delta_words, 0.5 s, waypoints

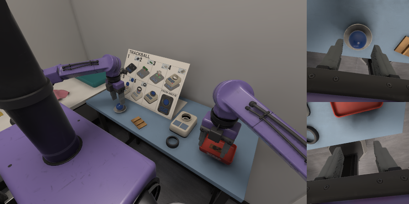R 188 416 291, 0 100 0, 79 0 -61, 62. L -204 473 640, -1 100 0, 77 0 -64, 58. Base. Camera 1348, -1 61 79, 100 2 0

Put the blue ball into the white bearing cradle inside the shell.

R right 0 tipaway 0 L down 34 tipaway 0 B500500500
